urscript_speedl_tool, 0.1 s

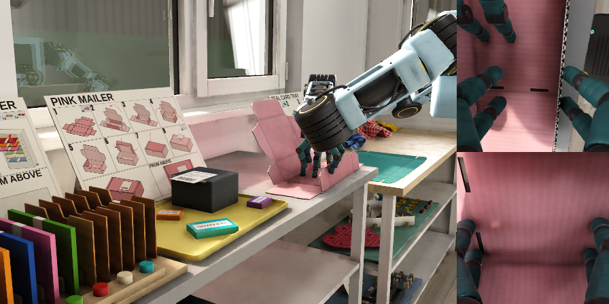R 269 330 1438, -1 100 0, -50 0 -87, 112, tips 18 -66 131, 19 67 131, -19 66 131, -19 -66 131. L 252 284 1300, 6 96 26, 87 8 -49, 58, tips 19 37 131, 19 -38 131, -19 -38 131, -19 38 131. Base. Camera 344, 0 19 98, 100 0 0

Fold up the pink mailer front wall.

speedl(in_tool([0.000, 0.000, 0.000, 0.00, 0.00, 0.00]), a=5) # right
rq_move(23) # right
set_thumb([0.000, 0.000, 0.000]) # right
set_index([0.000, 0.000, 0.000]) # right
set_middle([0.000, 0.000, 0.000]) # right
set_ring([0.000, 0.000, 0.000]) # right
speedl(in_tool([-0.014, -0.070, 0.042, -0.14, 0.08, -0.06]), a=5) # left
rq_move(132) # left
set_thumb([0.000, 0.000, 0.000]) # left
set_index([0.000, 0.000, 0.000]) # left
set_middle([0.000, 0.000, 0.000]) # left
set_ring([0.000, 0.000, 0.000]) # left
set_base([0.000, 0.000, 0.00])
